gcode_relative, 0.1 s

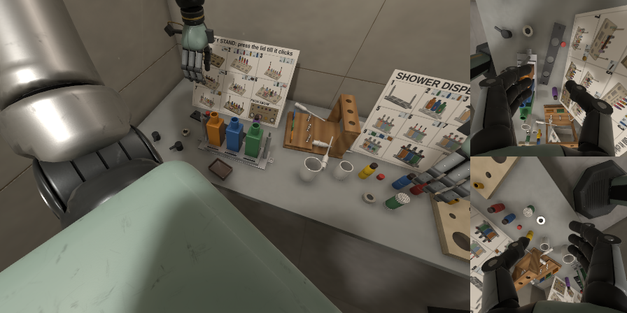R 550 -122 249, -1 0 -100, -98 21 1, 66, tips 0 -43 145, 23 41 147, 0 41 147, -23 41 147. L 438 548 252, 1 0 -100, 91 41 0, 56, tips 0 38 145, 23 -36 147, 0 -36 147, -23 -36 146. Base. Head 45 55. Camera 105 53 600, 40 41 -82, 71 -70 0

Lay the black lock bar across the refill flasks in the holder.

T1 G91 G1 X0.0 Y0.0 Z0.0 A0.0 B0.0 C0.0 S66.5
T2 G91 G1 X1.0 Y-0.5 Z-5.1 A0.0 B0.0 C-0.5 S55.5
T2 M100 (thumb) 0.0 -1.2 0.0
T2 M100 (index) 0.0 1.2 0.0
T2 M100 (middle) 0.0 1.2 0.0
T2 M100 (ring) 0.0 1.2 0.0
